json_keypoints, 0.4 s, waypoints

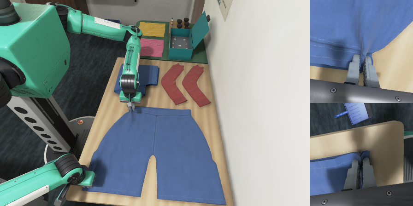R 345 -413 15, 1 0 -100, -100 0 -1, 7. L 465 13 16, 1 -1 -100, -100 1 -1, 8. Base. Camera 630 -578 804, -4 63 -77, 100 9 3
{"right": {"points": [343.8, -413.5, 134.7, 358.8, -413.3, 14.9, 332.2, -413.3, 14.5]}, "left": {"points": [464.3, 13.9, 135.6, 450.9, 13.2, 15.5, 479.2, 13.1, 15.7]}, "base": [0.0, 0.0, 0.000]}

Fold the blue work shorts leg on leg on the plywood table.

{"right": {"points": [346.4, -414.5, 146.9, 356.7, -413.8, 27.0, 336.7, -413.8, 26.9]}, "left": {"points": [464.0, 14.1, 140.4, 452.4, 14.6, 20.4, 476.6, 14.4, 20.5]}, "base": [-0.2, 0.0, 0.000]}
